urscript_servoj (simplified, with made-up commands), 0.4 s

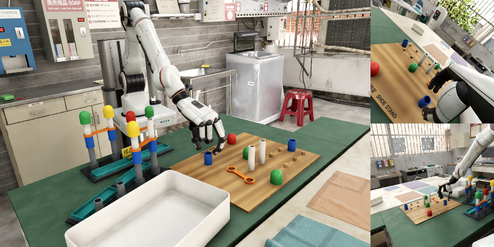R joints 4 19 111 51 25 -85, 677 47 898, 6 2 -100, 90 42 6, 55, tips 21 29 177, 34 105 178, 9 105 178, -14 57 93, -30 55 84. Torso joints 478. Base. Camera 1417 -451 1317, -82 46 -34, 50 86 -6
servoj([0.0721, 0.3365, 1.9457, 0.8936, 0.4441, -1.4864])
rq_move(153)
set_thumb([0.021, 0.029, 0.177])
set_index([0.034, 0.105, 0.178])
set_middle([0.009, 0.105, 0.178])
set_ring([-0.014, 0.057, 0.093])
set_little([-0.030, 0.055, 0.084])
set_torso([0.478])
set_base([0.000, 0.000, 0.0000])

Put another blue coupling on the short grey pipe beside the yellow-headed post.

servoj([0.0750, 0.3577, 1.9521, 0.9589, 0.4370, -1.5551])
rq_move(178)
set_thumb([0.021, 0.037, 0.177])
set_index([0.034, 0.096, 0.178])
set_middle([0.009, 0.096, 0.178])
set_ring([-0.015, 0.057, 0.094])
set_little([-0.029, 0.055, 0.084])
